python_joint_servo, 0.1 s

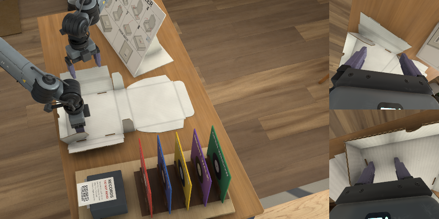R joints -3 20 -25 79 -38 -62 -2, 323 -215 15, 0 0 -100, -90 44 0, 56. L joints -2 6 -67 95 1 -89 60, 183 -80 127, 0 0 -100, 10 99 0, 94. Torso joints 713. Base. Camera 1112 -497 1181, -45 39 -80, 65 76 1
right.servo_j([-0.058, 0.355, -0.429, 1.380, -0.667, -1.077, -0.035])
right.gripper.move(0.056)
left.servo_j([-0.041, 0.100, -1.164, 1.652, 0.026, -1.546, 1.040])
left.gripper.move(0.094)
torso.move(0.713)
base.move(0.000, 0.000, 0.000)

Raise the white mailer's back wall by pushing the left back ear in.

right.servo_j([-0.050, 0.357, -0.455, 1.350, -0.636, -1.051, -0.050])
left.servo_j([-0.071, 0.109, -1.066, 1.675, -0.154, -1.542, 0.785])
torso.move(0.712)
